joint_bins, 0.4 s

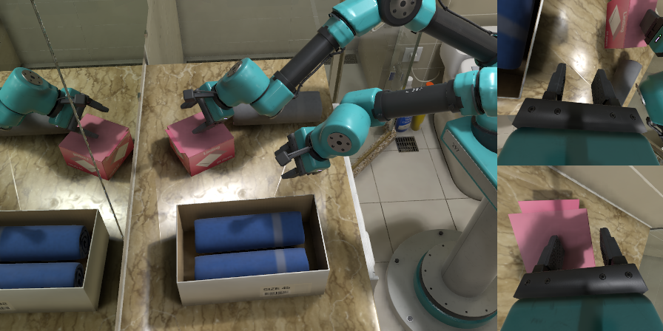R joints 0 49 75 -79 31 36, 890 -334 115, 65 -28 -71, 14 -87 47, 60. L joints -29 46 87 -27 22 50, 738 -90 149, 48 -37 -80, -4 -92 40, 45. Camera 1064 587 1093, -20 -58 -79, -94 34 -1

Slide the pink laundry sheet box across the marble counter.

119 117 160 99 133 170 167 128 128 128 128 128 128 121
